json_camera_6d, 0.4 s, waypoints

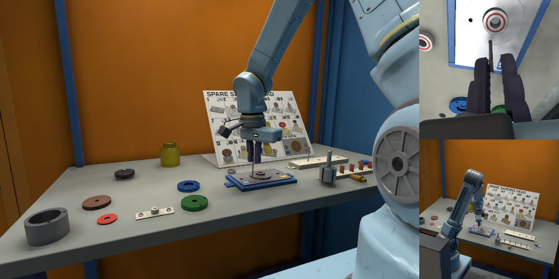R 118 50 587, 5 98 21, 69 12 -72, 11. Camera 229, -1 -98 -18
{"arm": {"position": [0.118, 0.050, 0.587], "rotation": [0.725, -0.179, 0.665, 0.687, 0.121, -0.717], "gripper": 0.011}}

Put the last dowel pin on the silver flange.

{"arm": {"position": [0.118, 0.041, 0.586], "rotation": [0.725, -0.179, 0.665, 0.687, 0.120, -0.717], "gripper": 0.014}}
